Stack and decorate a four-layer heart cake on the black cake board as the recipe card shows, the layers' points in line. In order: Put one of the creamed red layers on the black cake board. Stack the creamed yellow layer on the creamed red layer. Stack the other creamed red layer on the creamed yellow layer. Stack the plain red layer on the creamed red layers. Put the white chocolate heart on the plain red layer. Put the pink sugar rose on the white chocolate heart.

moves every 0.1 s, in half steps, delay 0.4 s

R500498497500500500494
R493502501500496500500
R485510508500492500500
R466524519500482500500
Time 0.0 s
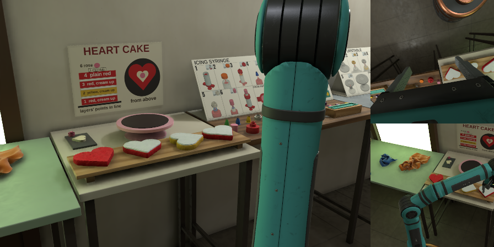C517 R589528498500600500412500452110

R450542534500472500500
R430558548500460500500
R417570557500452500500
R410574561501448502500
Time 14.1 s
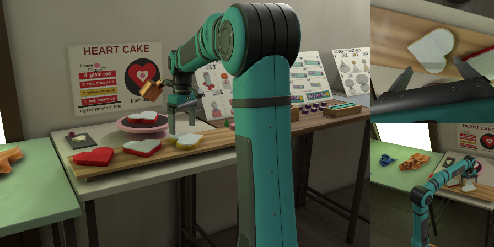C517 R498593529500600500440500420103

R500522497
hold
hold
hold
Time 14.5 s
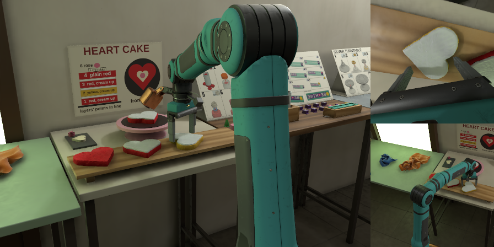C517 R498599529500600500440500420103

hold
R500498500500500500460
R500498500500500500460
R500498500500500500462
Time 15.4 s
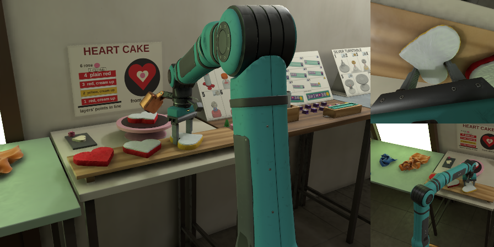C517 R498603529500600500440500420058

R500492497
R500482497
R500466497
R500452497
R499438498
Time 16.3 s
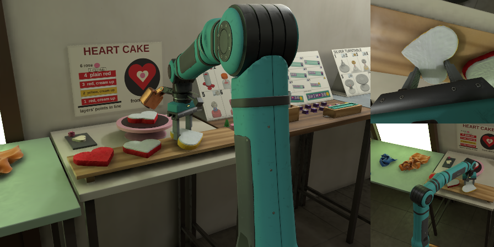C517 R498596529500600500440500420058

R464424537500536500500
R447428555499554498500
R433434569499568498500
R424446580500578500500
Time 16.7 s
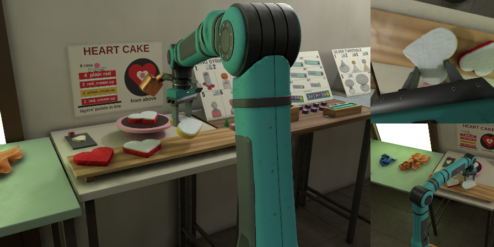C517 R496584531500600500436500423058

R421462586500582500500
R418478585502582499500
R419490584502582499500
R419494584502582499500
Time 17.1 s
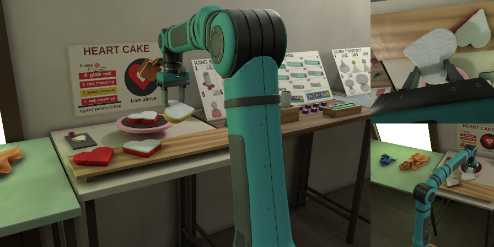C517 R487573542500600499413500450057

R421496583501580502500
R429498576501574502500
R438498565501564502500
R454498548500548500500
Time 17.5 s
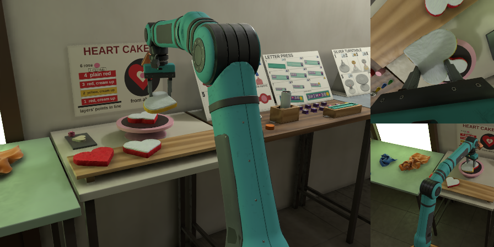C517 R473570556500600500400500496057

R468496531500532500500
R483498515
R493496504500508500500
hold
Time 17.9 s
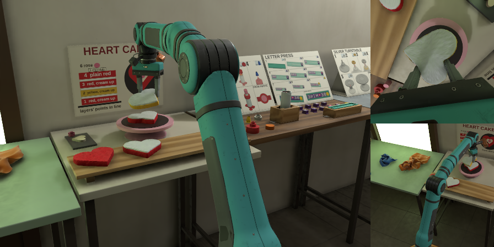C517 R462570568500600500406500535057

R500498500500500500500
hold
R502496499
hold
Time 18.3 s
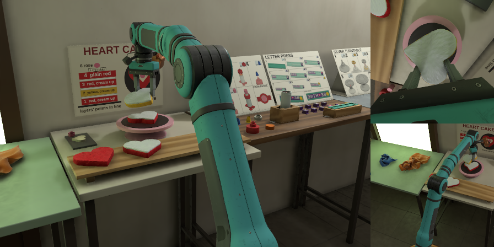C517 R460570570500600500409500542057

hold
hold
R500508497
R500520497
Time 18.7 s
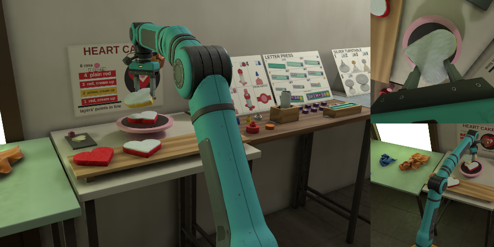C517 R460570571500600500409500542057

R500538497
R500550500
R505558509
R510562518
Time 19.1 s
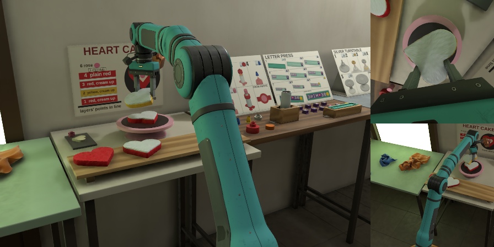C517 R460572571500600500409500542057

R510556520
R509548516
R504534507
R503522503
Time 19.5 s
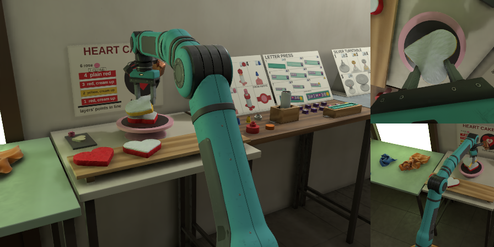C517 R461581572500600500409500542057

R500512500
hold
hold
hold
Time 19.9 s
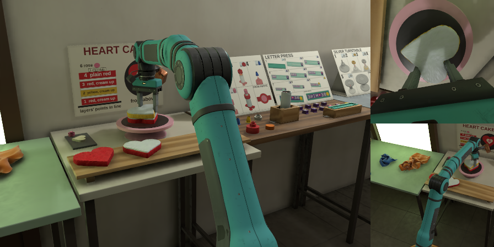C517 R462588574500600499409500542057

R500498497502500499540
R500498497502500499540
R500496497500500500538
hold
hold
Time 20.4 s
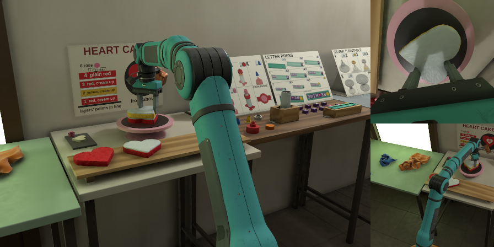C517 R462589575500600500409500542057

hold
hold
R499486498
R500472497
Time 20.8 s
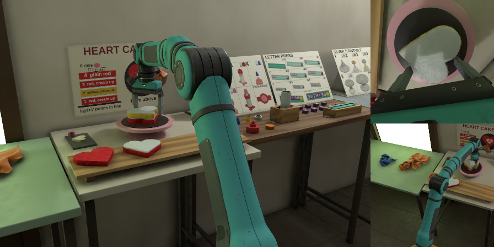C517 R462589574500600500409500542103

R499448496
R502432490500502500500
R505434472500504500500
R508450448500508500500
R511472416500514500500
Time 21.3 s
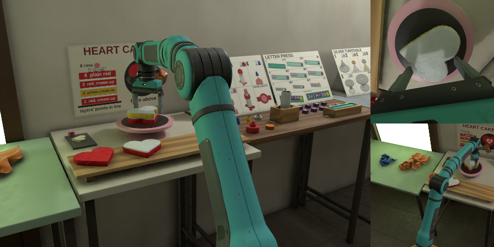C517 R462587575500600500409500542103

R514486389502518499500
R517494371502520499500
R519496361500522500500
R519500358500522500500
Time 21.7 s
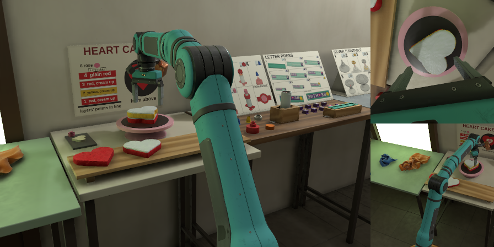C517 R463577570500600500410500544103

R521506357500522500500
R519516358500522500500
R520526360500522500500
R518540372500520500500
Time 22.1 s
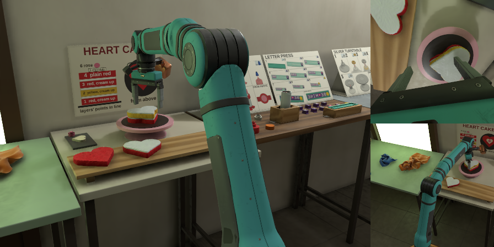C517 R465577549500600500416500555103

R514548386500516500500
R513550414497512500500
R509546441497508500500
R505534469
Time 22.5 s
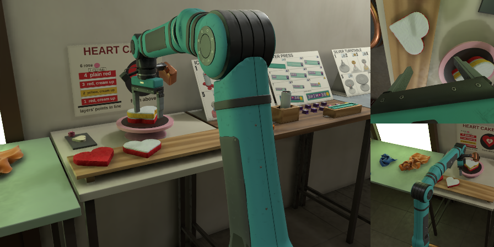C517 R468580526500600501424500565103

R501522486500502500500
R500510494
hold
hold
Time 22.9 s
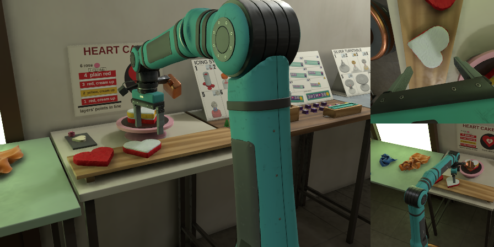C517 R470588512500600500429500570103

hold
hold
hold
hold
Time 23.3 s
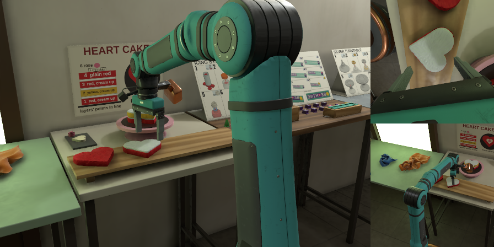C517 R470591511500600500429500571103

R500506500
R500518500
R500532500
R502542499
R500544497
R500542497
R500532497
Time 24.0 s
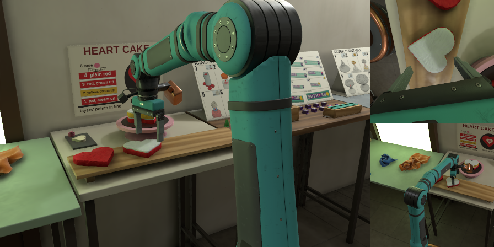C517 R470594511500600500429500571103

R500522500
hold
hold
hold
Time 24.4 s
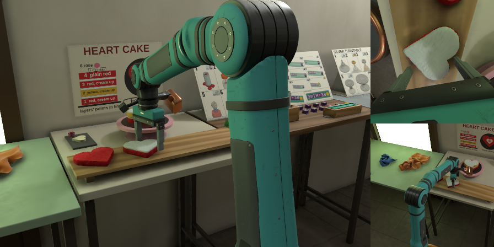C517 R470601511500600500429500571103

hold
R500498497500500500460
R500498497500500500460
R502498499500500500460
R502498499500500500479
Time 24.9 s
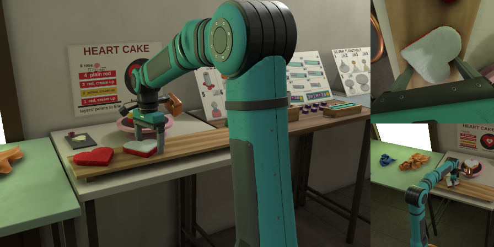C517 R470602511500600500429500571103

hold
hold
hold
hold
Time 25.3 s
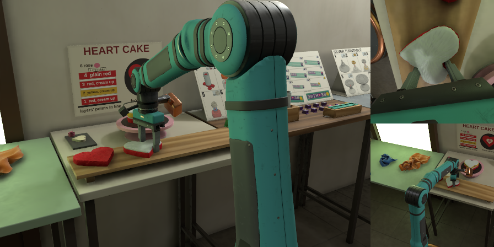C517 R470602511500600500429500571059

hold
hold
R502498499
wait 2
R502492499
R502484499
R502468499
R502452499
R500436497
R500428500
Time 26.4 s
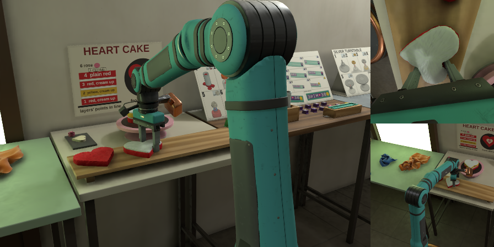C517 R470602511500600500429500571058

R500424503
R498422513500498500500
R494422532500496500500
R489424555500492500500
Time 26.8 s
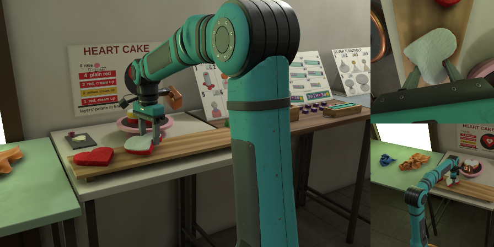C517 R470593511500600500429500571058

R486426581500486500497
R484428600500482500496
R481432612500480500500
R481440612500482500500
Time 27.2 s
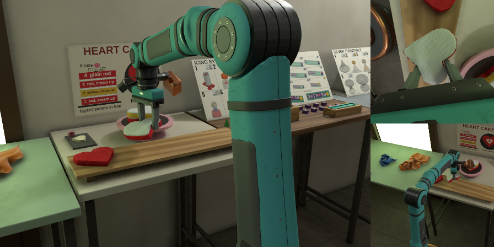C517 R469581515500600500428500569058

R486460578
R493480541501494502500
hold
R503496497501500502503
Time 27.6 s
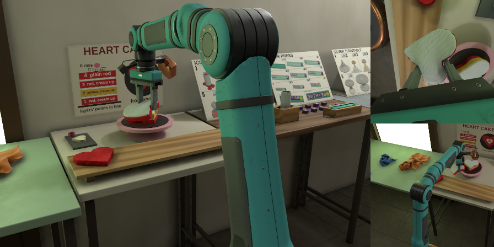C517 R467569533500600500421500561055

R500498497500500500500
R502498499500500500497
hold
hold
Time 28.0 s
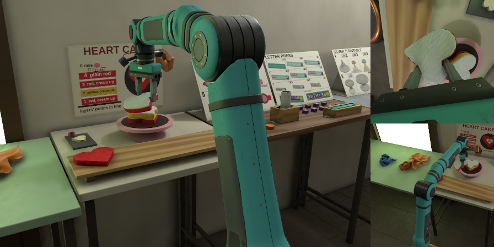C517 R466567538500600500419500559058

R500498497
hold
R498496501
R496488511500498500500
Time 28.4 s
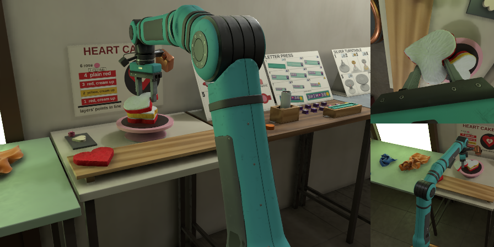C517 R466567538500600500419500559056

R495482528500494500500
R491482553500490500500
R486484581500486500500
R482490607500482500500
R480494616500480500500
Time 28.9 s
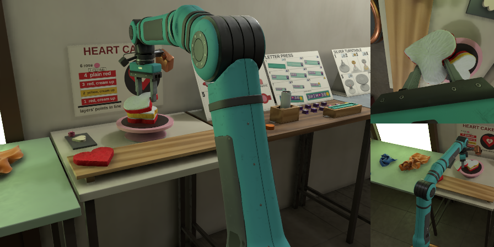C517 R466567539500600500419500559056

R480498611500482500500
R484498594500484500500
R487496567500488500500
R493496543
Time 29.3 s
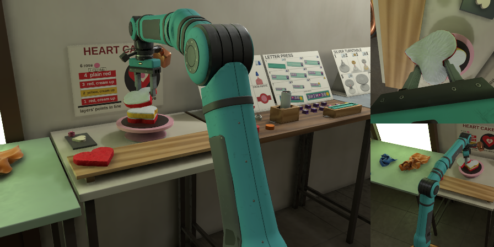C517 R463565553500600500414500552056

hold
hold
hold
hold
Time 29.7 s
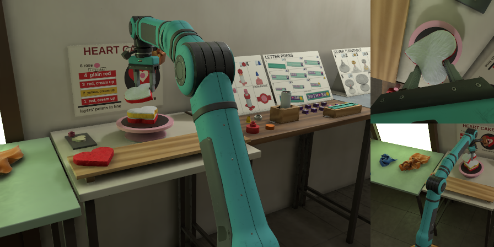C517 R461565569500600499410501543056

hold
hold
hold
hold
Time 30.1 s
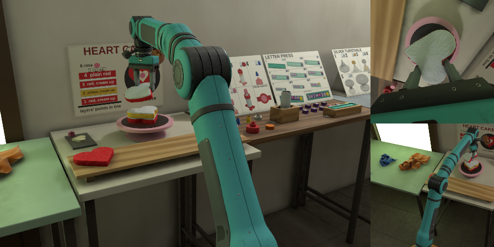C517 R460565571500600500410500543056

hold
hold
R500494497
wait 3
R499508498
R499522498
R499540498
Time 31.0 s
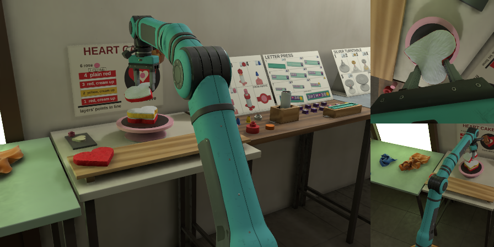C517 R460564571500600500410500543056

R500550500
R507558508
R510560518
R512556519
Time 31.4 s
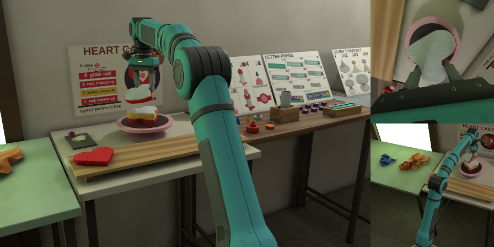C517 R460568571500600500410500543056

R509548516
R504534507
R501522504
R500512500
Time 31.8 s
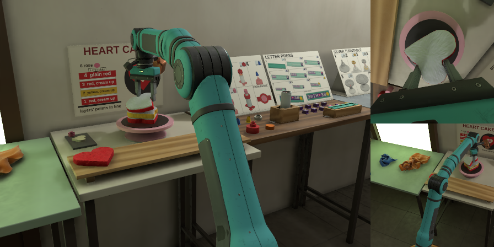C517 R462578573500600500410500543056

hold
hold
hold
hold
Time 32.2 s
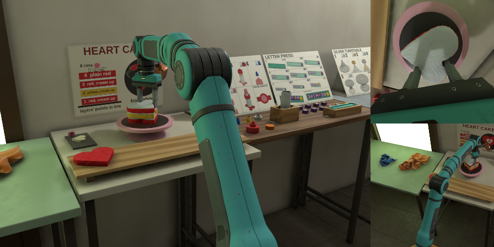C517 R462583575500600500410500543056

hold
hold
R500500497
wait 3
R499498498501500502540
R499498498500500500540
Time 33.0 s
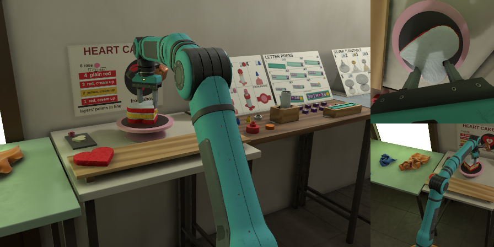C517 R462584575500600500410500543056

R500496497500500500537
R500496497
hold
hold
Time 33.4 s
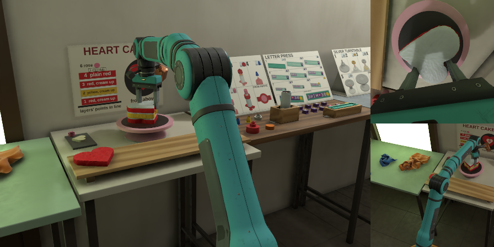C517 R462584575500600500410500543088

R500496497
R500486497
R500470497
R499448496
R498432491
R492436475500498500500
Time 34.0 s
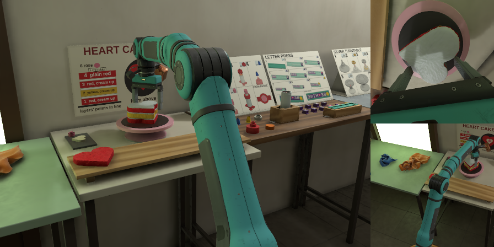C517 R462584574500600500410500543103

R486450454
R475472423
R467484396500496500500
R461494377
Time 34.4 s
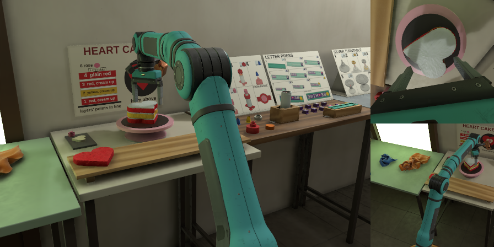C517 R462576574500600500410500543103

R456496368500496500500
R456498365500496500500
R455498364500496500500
R456500365500496500500
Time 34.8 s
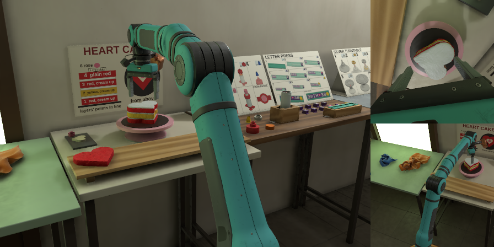C517 R458571562500600500409500542103

R456504365500496500500
R456516365500496500500
R458528367
R459540368498496501500
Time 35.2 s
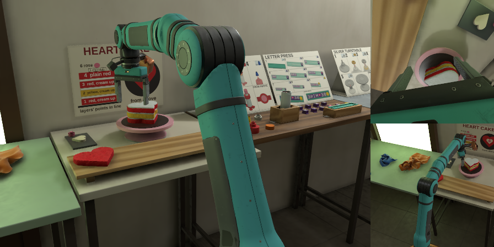C517 R450571540500600500408500539103

R461548374498496501500
R464554383
R468556397500496500500
R475554423
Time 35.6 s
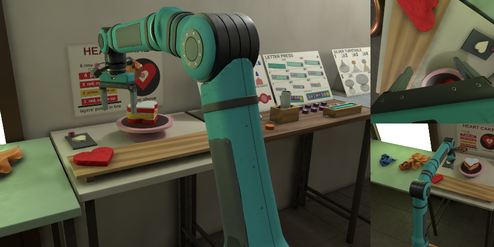C517 R442575517501600500407500538103

R484548448
R492536473
R498522489
R502510496
